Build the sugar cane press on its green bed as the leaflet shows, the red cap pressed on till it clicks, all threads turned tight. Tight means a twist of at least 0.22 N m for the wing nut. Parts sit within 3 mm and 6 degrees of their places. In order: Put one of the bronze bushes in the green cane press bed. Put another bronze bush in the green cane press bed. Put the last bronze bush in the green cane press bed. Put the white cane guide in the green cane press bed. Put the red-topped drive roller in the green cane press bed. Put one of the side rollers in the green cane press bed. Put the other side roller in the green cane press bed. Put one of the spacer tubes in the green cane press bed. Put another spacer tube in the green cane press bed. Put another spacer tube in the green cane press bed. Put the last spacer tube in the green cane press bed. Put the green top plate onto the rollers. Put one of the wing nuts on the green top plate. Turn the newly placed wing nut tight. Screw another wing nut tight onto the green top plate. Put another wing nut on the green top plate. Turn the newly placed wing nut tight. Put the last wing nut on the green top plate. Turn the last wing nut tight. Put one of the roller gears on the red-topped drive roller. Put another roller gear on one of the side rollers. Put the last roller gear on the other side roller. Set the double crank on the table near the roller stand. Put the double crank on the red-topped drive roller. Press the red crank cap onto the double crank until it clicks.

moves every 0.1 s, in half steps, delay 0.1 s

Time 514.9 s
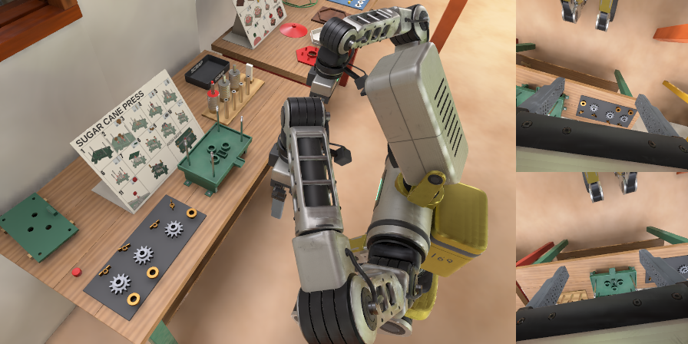C552 R549647413500600500460500408110e605606456 L525645348500600500460500408110e533609279

hold
R500494500 L500494500
R500482500e500482500 L500482500e500482500
R500466500e500464500 L500466500e500464500
R500454500e500456500 L500454500e500456500
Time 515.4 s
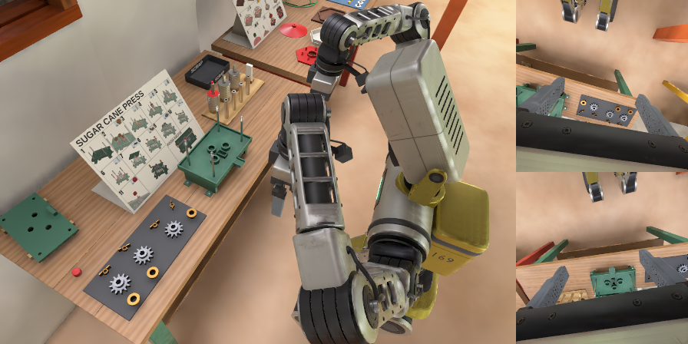C552 R549643413500600500460500408110e605605456 L525642348500600500460500408110e533607279

R500450500e501456498 L500450500e501456503
R500454500e501458498 L500454500e499458502
R500458500e500460500 L500458500e500460500
R500460500e500460500 L500460500e500460500
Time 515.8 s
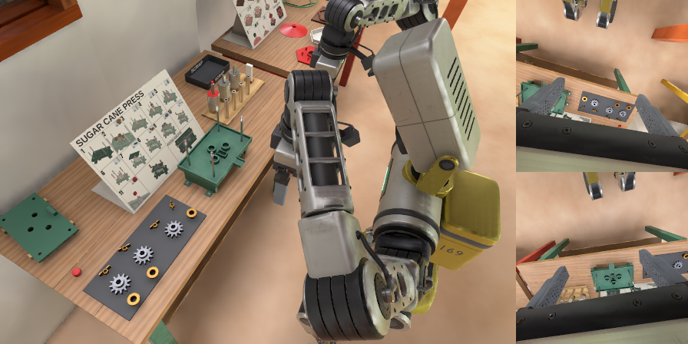C552 R549633413500600500460500408110e605595456 L525632348500600500460500408110e533597279

R500464500e499462502 L500466500e500460500
R500476500e501466504 L500478500e499466497
hold
hold
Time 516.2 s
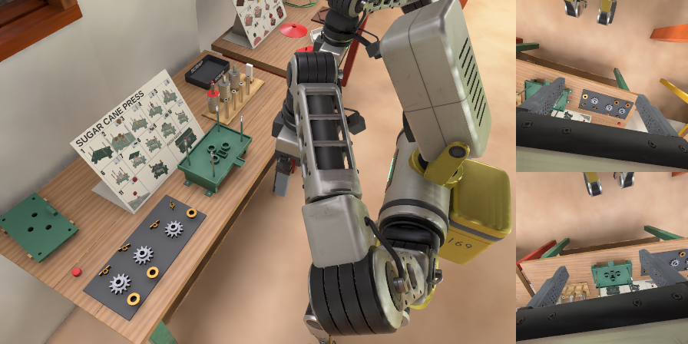C552 R549626413500600500460500408110e605587456 L525625348500600500460500408110e533589279

hold
hold
hold
B501500498
B507500491
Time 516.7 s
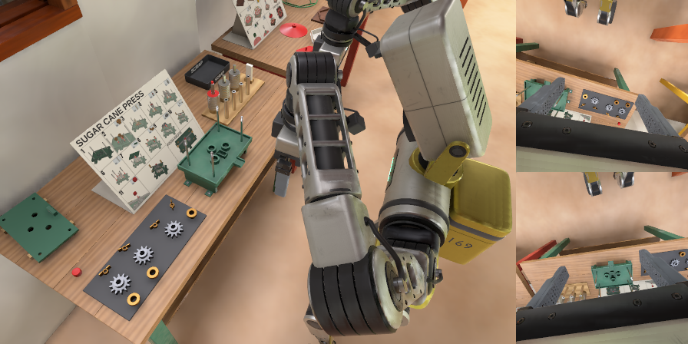C552 R549627413500600500460500408110e605586456 L525626348500600500460500408110e533589279

B515500479
R497502503 L497500503 B524499466
B533499455
L499500504 B540498445
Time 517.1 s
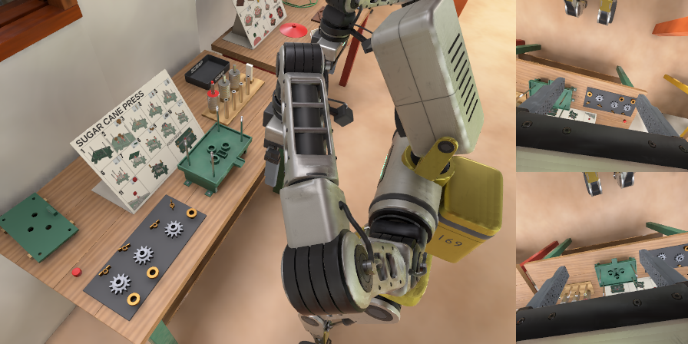C552 R548627419500600500455500411110e606586459 L520625355500600500455500411110e524589286

B545497437
B550497431
R501500503 B553497427
B554496425
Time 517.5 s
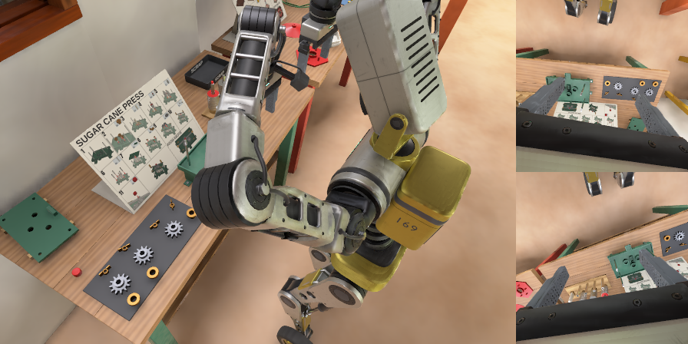C552 R544627439500600500439500421110e608586467 L504625382500600500439500421110e495588313

R502500501 B553496425
B551496428
B548497432
B544498439
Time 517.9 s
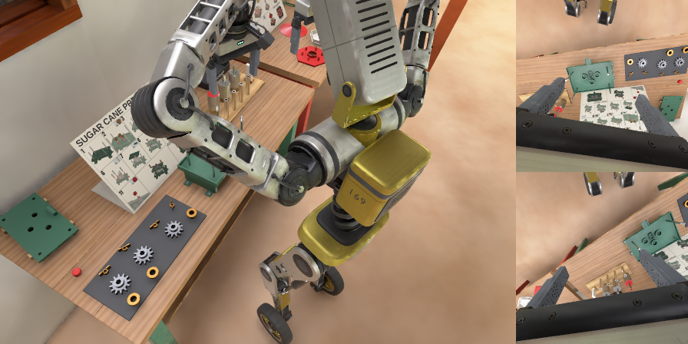C552 R545627464500600500422500437110e614586477 L493625418500600500423500437110e469588352

B538498447
B531498457
B523499468
B514500480
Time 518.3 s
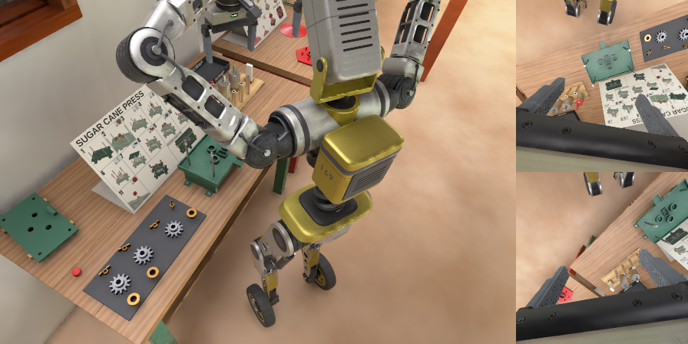C552 R549627482500600500413500451110e619586483 L490626445500600500413500451110e455588384

R497498497
L499500496 B500500505
B500500518
B500500530
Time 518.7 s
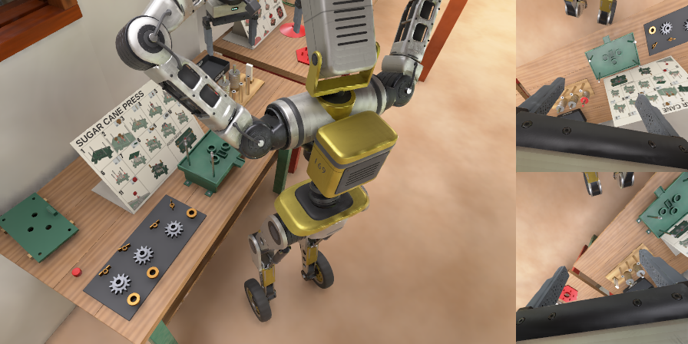C552 R549627485500600500411500454110e620586484 L490625450500600500412500453110e453589391

R497502501 L497500501 B500500541
L499500497 B501500550
B501500559
R498500499 L498500499 B500500566
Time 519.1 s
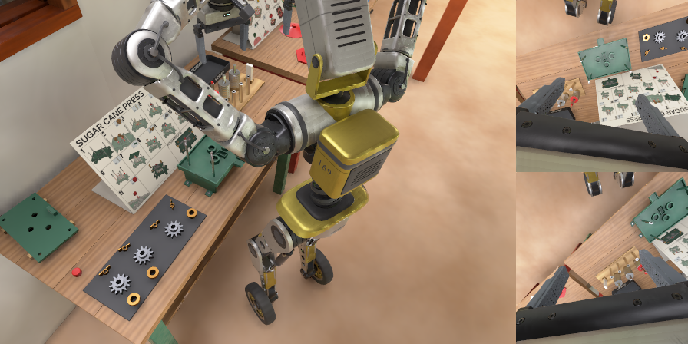C552 R539627483500600500418500443110e609586491 L485625441500600500418500443110e455589378

R498500499 B500500571
B500500574
B500500575
B500500574
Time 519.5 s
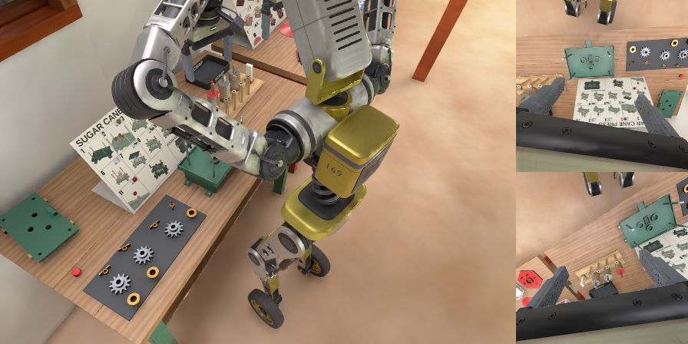C552 R522627477500600500432500427110e589586499 L477625424500600500432500427110e462589356

B500500571
B500500566
B500500559
B500500550
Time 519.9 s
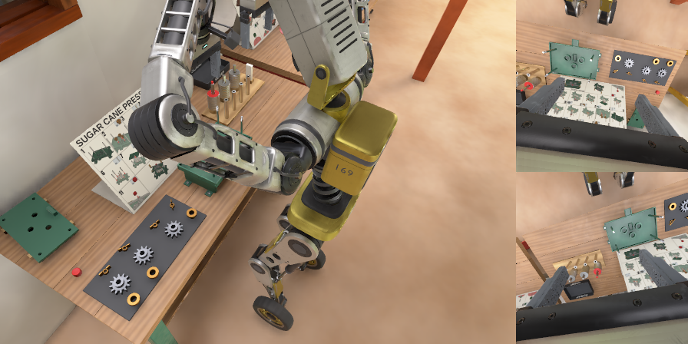C552 R506627467500600500449500414110e566586503 L474625405500600500450500414110e474589335

B500500540
B500500529
R501500503 L501500503 B500500517
hold
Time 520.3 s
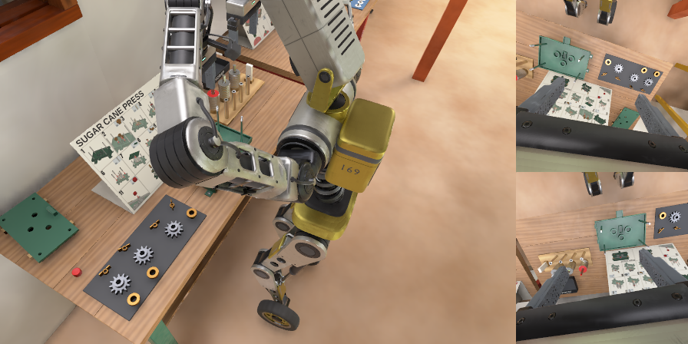C552 R498627459500600500461500408110e553586503 L474625394500600500461500408110e483589325

hold
hold
hold
R505508516 L496512499500492500500
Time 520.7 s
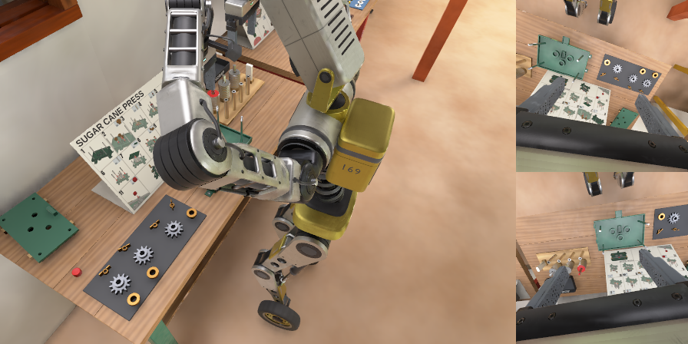C552 R498627459500600500462500408110e552586503 L475625394500600500462500407110e484589324

R513516538 L494524498500484500500
R521528559500502500500 L490538497500474500500
R525538573e543538548 L489548496500468500500
R527550578500502500500e547546549 L487552496500464500500
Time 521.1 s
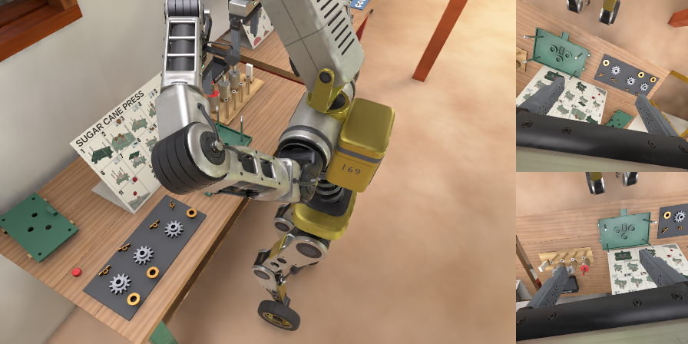C552 R500630466500600500461500408110e556591509 L473631393500600500473500404110e483590323

R528556576500504500500e547554549 L485554495500462500500
R526562574e545558544 L485554495500462500500e482524490
R523568571e542560539 L487554496500462500460
R522572568500502500500e541562535 L487554496500464500460
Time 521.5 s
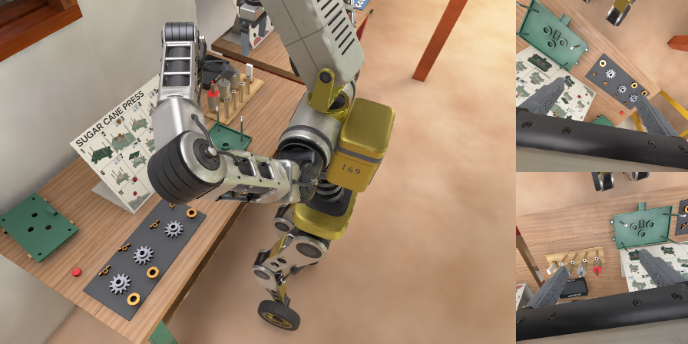C552 R506642483500600500459500409110e567602520 L470642392500600500502500400110e481593321

R523572564 L487554496500464500460
R521570559502502501500 L487554496500462500468
R517566552503502499500 L485554495500462500500e481528494
R514556542 L485554495502464501500e479530493
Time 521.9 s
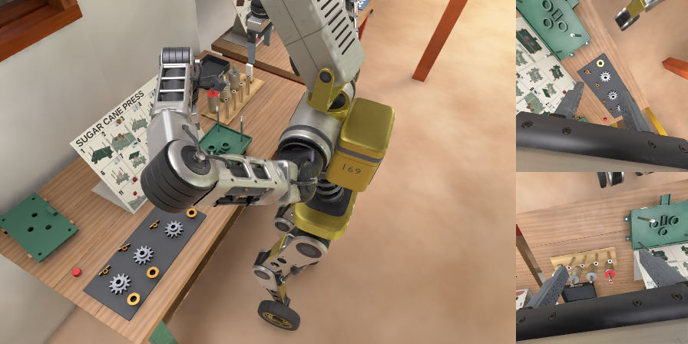C552 R511658498499600500458499409110e576617527 L467655391500600500530500405048e479596320

R512546533500502500500 L485554495502464501500
R510534522 L487554494500462500500
R505524512 L487554494500462500500e485520501
R501512504 L487554496500464500500e481528500
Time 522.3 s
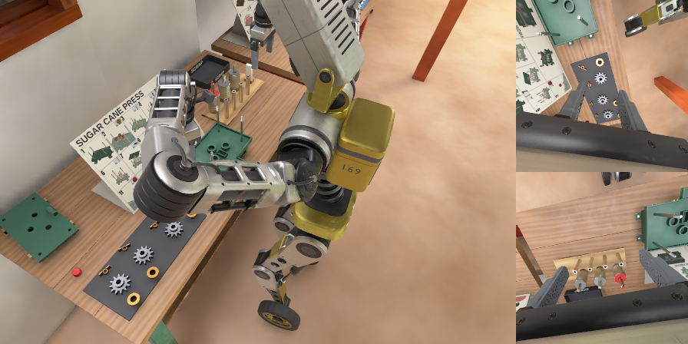C552 R514669505500600500457500410110e581625528 L464667390500600500556500417048e475601319

L485556495500464500500e477536499
L485558495500462500500e477540499
L487562496500464500500e476544496
L490574497499474502500e474546502
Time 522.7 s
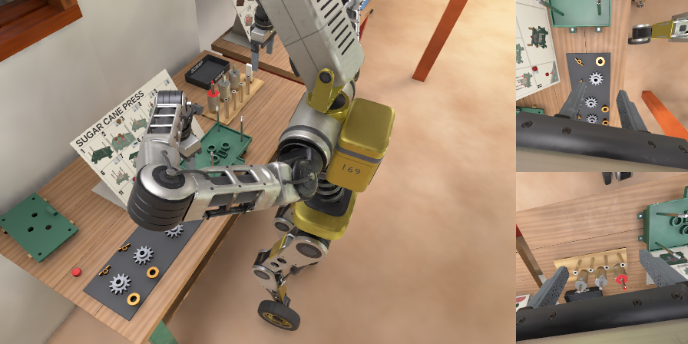C552 R514671506500600500457500410110e582626529 L461680389501600500577500437048e470609319

L494586498499484502500e475544506
L498590499500492500500e475552506
L500588500
L500586500e479554508
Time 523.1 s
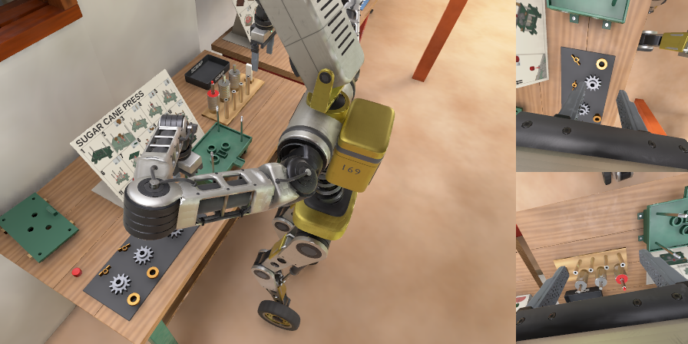C552 R514671506500600500457500410110e582626528 L460698389500600499586499448048e464619321

L500586500e480558508
L498588499
L500586500e486552512
L500576500e490556511
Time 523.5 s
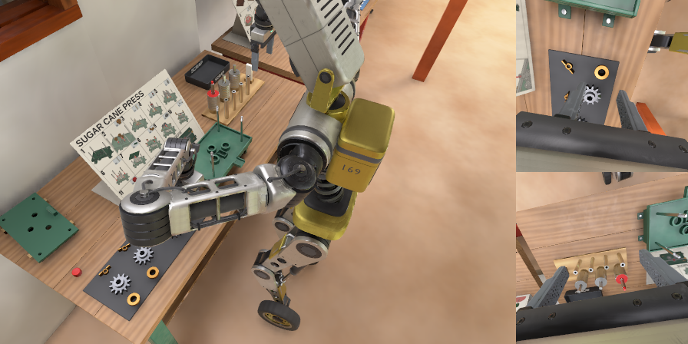C552 R514671506500600500457500410110e582626529 L460717388500600500586499448048e460631324

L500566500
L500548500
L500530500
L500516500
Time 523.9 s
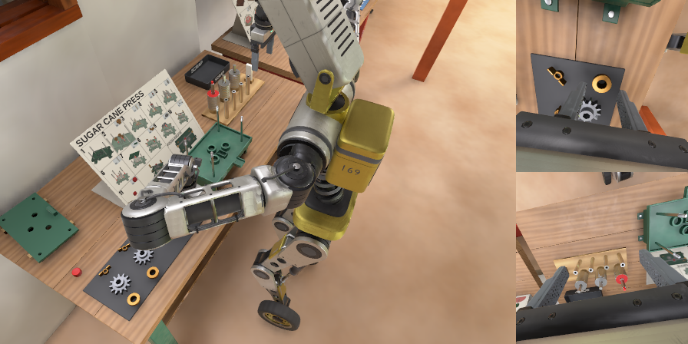C552 R514671506500600500457500410110e582627528 L460732388500600500586500448048e458641326

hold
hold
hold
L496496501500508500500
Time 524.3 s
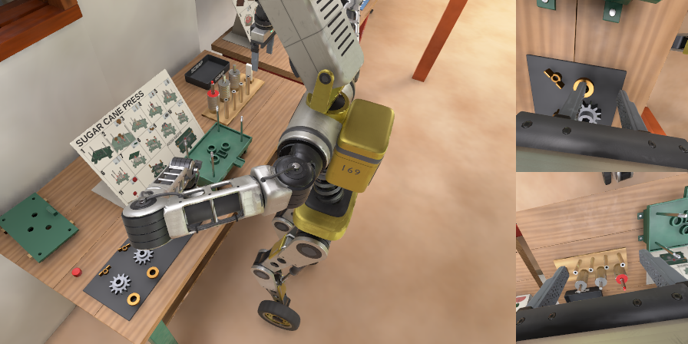C552 R514671506500600500457500410110e582627528 L460734388500600500586500448048e458642327

L491494503500516500500
L486492504500524500500
L484492505500530500500
L482492505500532500500
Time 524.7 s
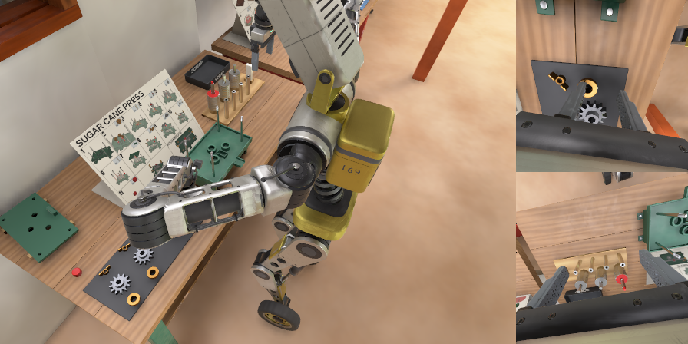C552 R514671506500600500457500410110e582627528 L458733389500600500579500439048e458641327

L482494505502532501500
L484498505502530501500
L486502504500524500500
L491508503500516500500
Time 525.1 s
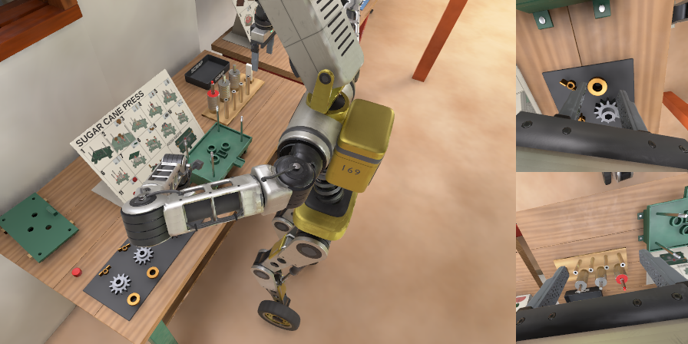C552 R514671506500600500457500410110e582627528 L454732390500600501562500422048e457640328

L494512500500510500500
L498510499
hold
L500500500
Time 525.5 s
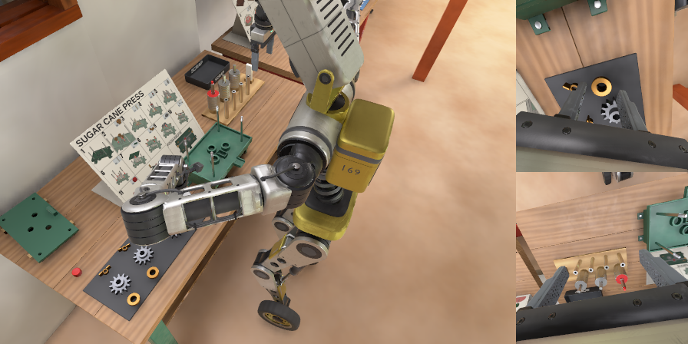C552 R514671506500600500457500410110e582627528 L453734390500600500555500417048e457641329

hold
L500502500
L500512500
L498524499
L498524499499500502500
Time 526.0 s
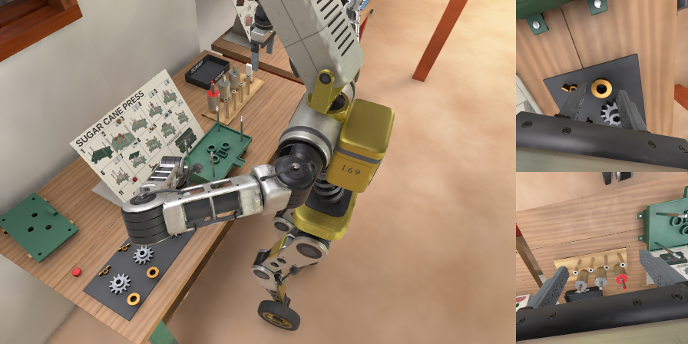C552 R514671506500600500457500410110e582627528 L453736390500600500555500417048e457642329

L500518500
L500512500
hold
L500500500
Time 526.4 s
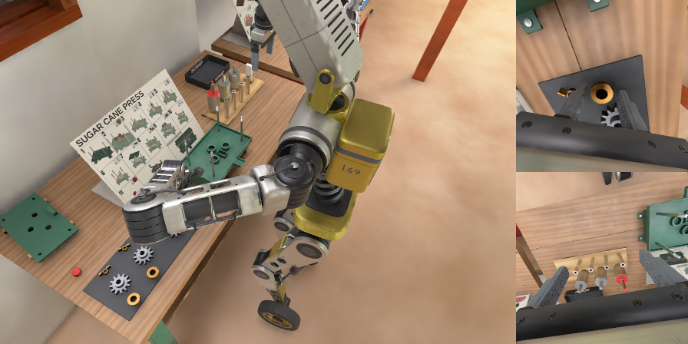C552 R514671506500600500457500410110e582627528 L452739390499600500555500417048e456644330

L500498500500500500460
L500498500498500499460
L500500500500500500461
hold
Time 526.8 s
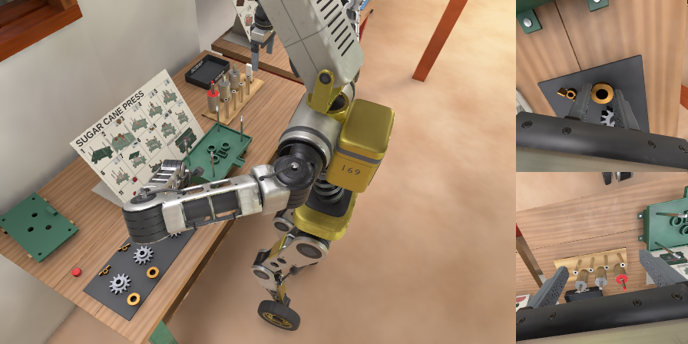C552 R514671506500600500457500410110e582627528 L452739390500600500555500417033e456644331

L500496500
L500478500
L499456502
L504440508
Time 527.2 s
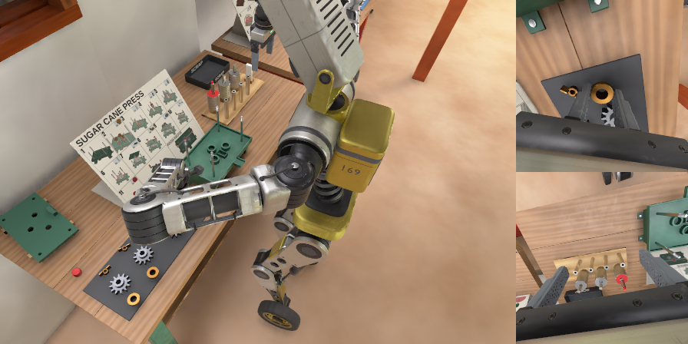C552 R514671506500600500457500410110e582627528 L452736390499600500555500417033e457643330

L510430516501498498500
L515420530501494496500
L522414543501492496500
L526412550501492496500
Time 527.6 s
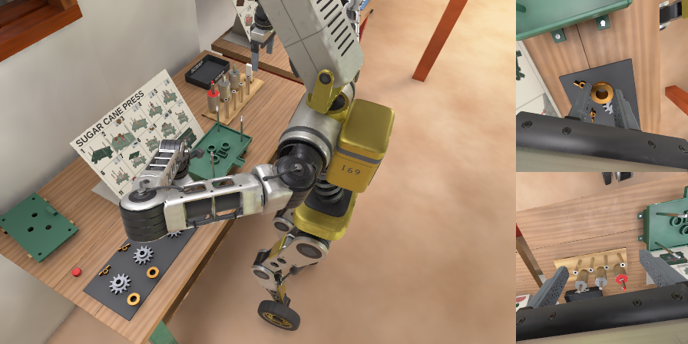C552 R514671506500600500457500410110e582627528 L455719395501600501558501418033e457636328

L527412553502490494500
L527412553504490495500e498454533
L526412555503490497500
L529414558503490497500
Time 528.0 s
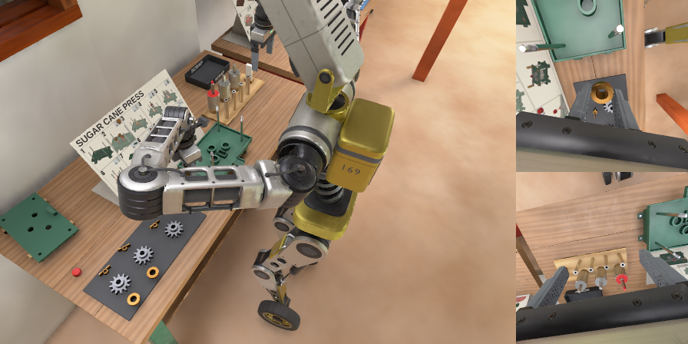C552 R514670506500600500457500410110e582626528 L461700407504600503563500423033e457627334

L532426563504490495500
L537462575506488494500
L540504584506484494500
L539544580506484496500e493512580
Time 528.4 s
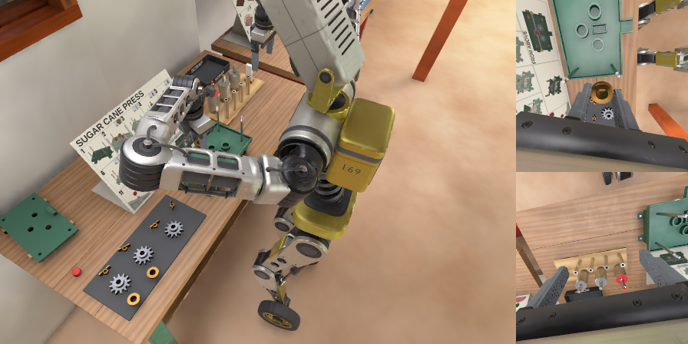C552 R514671506500600500457500410110e582626528 L469688422507600507570500429033e456620346

L533566567506488496500
L522580543505494497500
L510584522503496499500
L502578507
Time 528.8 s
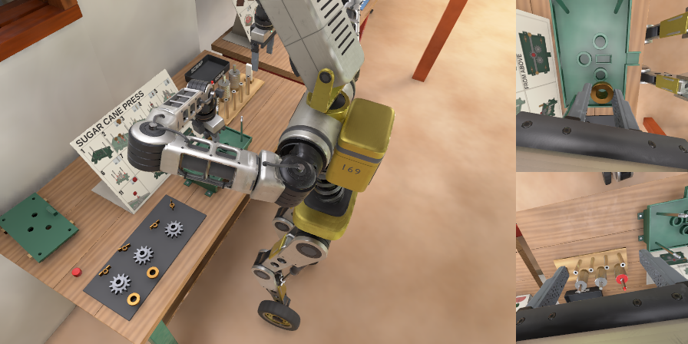C552 R514671506500600500457500410110e582626529 L475703435509599510575500434033e455626361

L499564502502500501500
L500546500
L501530498
L501516498
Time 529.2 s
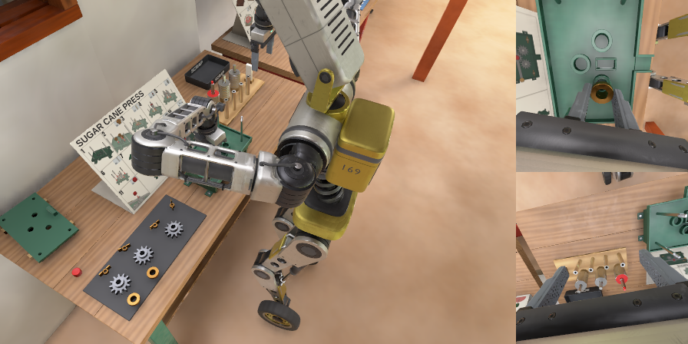C552 R514671506500600500457500410110e582626528 L475715435509599511576500435033e454634364

hold
hold
hold
L500504500
L498510499
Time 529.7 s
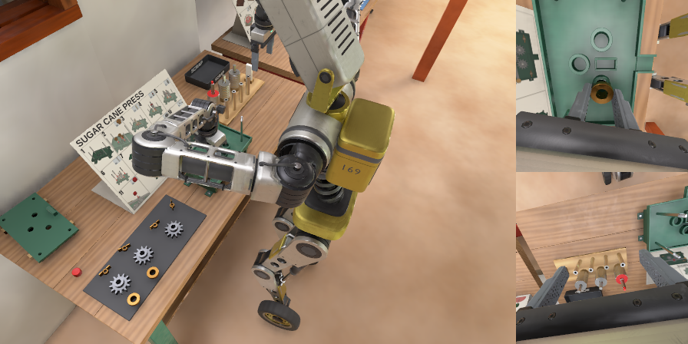C552 R514671506500600500457500410110e582626529 L475717435509599511576500435033e454635364

L498512499500498500500
L500508500
L500506500
L499504497499500502500
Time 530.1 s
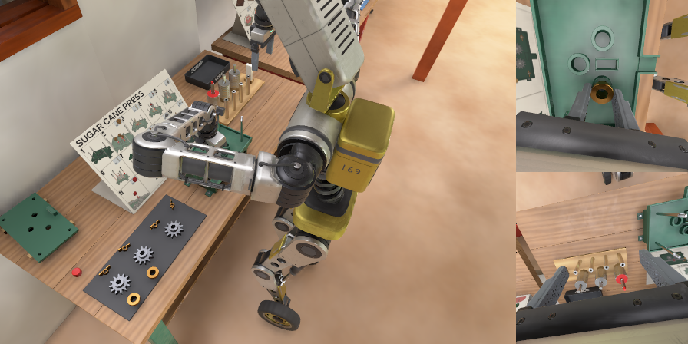C552 R514671506500600500457500410110e582626529 L475719435509599511576500436033e454636365

L498504499491500510500
L501502503482500515500e512476552
L499500502486500512500
L500500500494500504500
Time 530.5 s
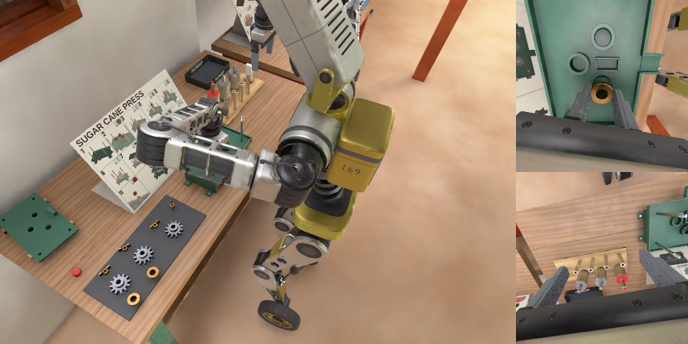C552 R514671506500600500457500410110e582626529 L475720435501600503576501435033e455634370

hold
hold
L500510500
L499518502497500501510
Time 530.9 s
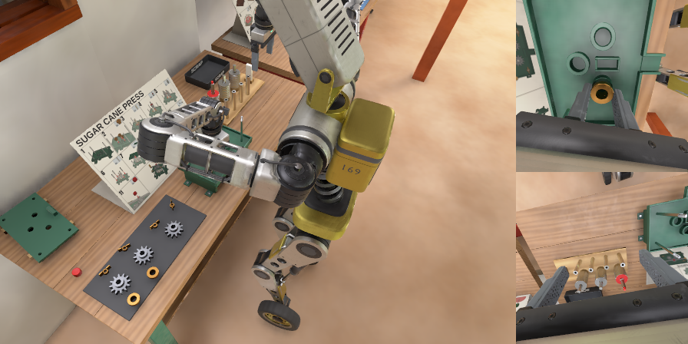C552 R514671506500600500457500410110e582626528 L475720435501600502576501435033e455633372

L499514502
L502506501
hold
L501496498
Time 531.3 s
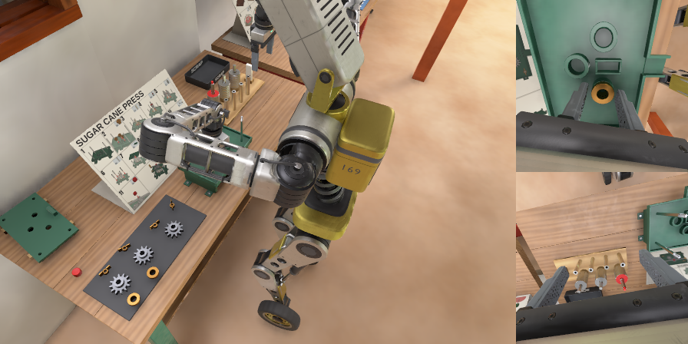C552 R514671506500600500457500410110e582626528 L475722436500600500576500435043e456635374

L500478500
L500454500
L500428500
L501410498
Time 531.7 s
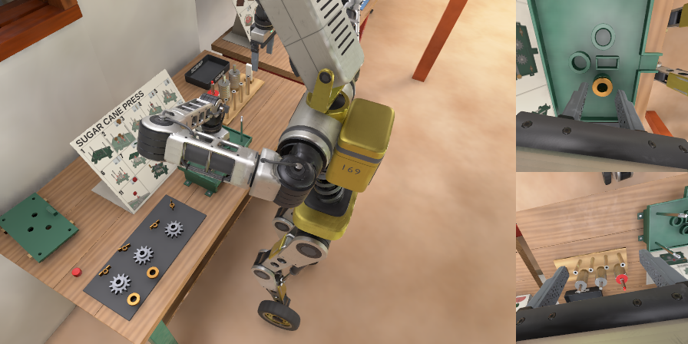C552 R514671506500600500457500410110e582626528 L475715435500600501576500435043e456632373

L495402488
L490406472500498500505
L480424445500494500500
L470446423498492499500
